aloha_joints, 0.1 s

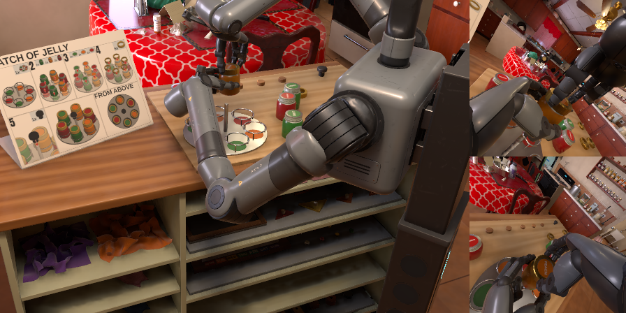R joints 124 48 -112 104 112 -100 160, 543 -148 226, 1 0 -100, -9 -100 0, 50, tips 16 16 124, 27 83 125, 6 82 125, -14 42 57. L joints 35 17 -29 96 88 -51 37, 541 -146 180, -50 -84 -20, -86 51 1, 59, tips 18 -11 123, 27 -87 125, 6 -87 125, -14 -43 56. Torso joints 654. Base. Camera -217 1118 870, 42 -73 -54, -85 -52 4
[0.616, 0.296, -0.506, 1.681, 1.533, -0.894, 0.637, 0.62, 0.018, -0.011, 0.123, 0.027, -0.087, 0.125, 0.006, -0.087, 0.125, -0.014, -0.043, 0.056, 2.163, 0.833, -1.958, 1.813, 1.951, -1.739, 2.798, 0.52, 0.016, 0.016, 0.124, 0.027, 0.083, 0.125, 0.006, 0.082, 0.125, -0.014, 0.042, 0.057, 0.654, 0.000, 0.000, 0.000]

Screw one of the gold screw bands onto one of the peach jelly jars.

[0.614, 0.296, -0.508, 1.687, 1.530, -0.893, 0.637, 0.67, 0.018, -0.007, 0.123, 0.027, -0.091, 0.125, 0.006, -0.090, 0.125, -0.014, -0.043, 0.057, 2.183, 0.904, -1.963, 1.940, 1.822, -1.668, 2.639, 0.37, 0.020, 0.046, 0.117, 0.026, 0.067, 0.123, 0.006, 0.069, 0.122, -0.013, 0.042, 0.057, 0.655, 0.000, 0.000, 0.000]
